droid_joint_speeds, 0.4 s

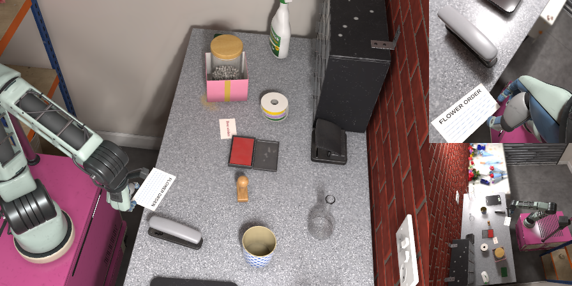R joints 50 -19 33 127 17 68 73, 604 -65 953, 13 67 -73, -7 -73 -68, 21, tips 13 16 105, 13 62 105, 5 37 62, -9 34 56, -18 33 50. Camera 928 -736 2094, -9 61 -79, 99 15 -1

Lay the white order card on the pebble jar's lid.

[0.05, 0.05, -0.29, 0.26, 0.34, -0.08, -0.11, 0.81, 0.000, 0.000, -0.001, 0.000, -0.001, -0.001, 0.000, 0.000, 0.000, -0.001, 0.000, 0.002, 0.000, 0.000, 0.000]
